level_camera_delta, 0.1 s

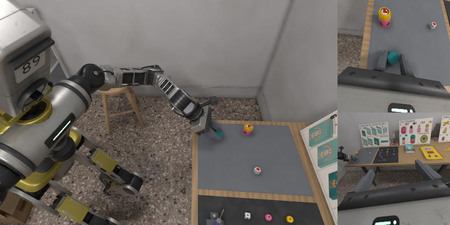R -324 405 19, 96 29 -2, 2 -13 -99, 110. L 151 670 484, 67 72 -17, -25 0 -97, 32. Base. Camera 691, -4 74 67, 100 6 0

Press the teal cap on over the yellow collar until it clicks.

L502489500500500500487
